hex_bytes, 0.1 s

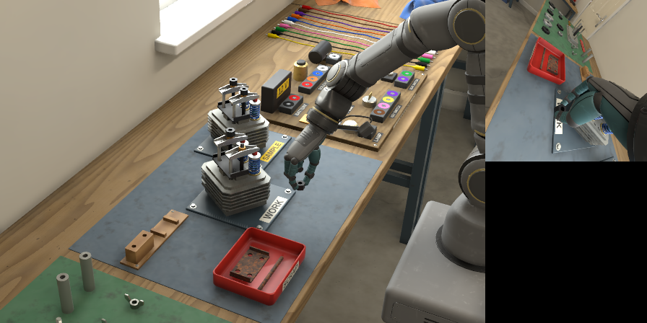R 125 805 1142, 0 100 1, -84 0 -54, 5, tips 13 26 104, 13 50 105, 6 37 56. Base. Camera 887, 1 55 83, 100 -2 0

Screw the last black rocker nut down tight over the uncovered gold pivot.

76D87B71A800800800FFF800800800800800800800800800800800800
